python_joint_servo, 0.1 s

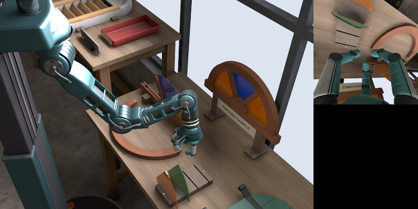R joints 6 28 91 -24 -107 -125, 515 -58 199, -9 24 -97, -30 92 25, 31, tips 0 -24 152, 20 12 152, -20 12 152. Torso joints 771. Base. Camera 315 -1033 1329, 7 74 -67, 100 -9 -1
arm.servo_j([0.108, 0.495, 1.591, -0.426, -1.875, -2.179])
arm.gripper.move(0.031)
arm.move_thumb(0.000, -0.024, 0.152)
arm.move_index(0.020, 0.012, 0.152)
arm.move_middle(-0.020, 0.012, 0.152)
torso.move(0.771)
base.move(0.000, 0.000, 0.000)

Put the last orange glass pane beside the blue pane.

arm.servo_j([0.196, 0.458, 1.641, -0.502, -1.897, -2.173])
arm.move_thumb(0.000, -0.023, 0.152)
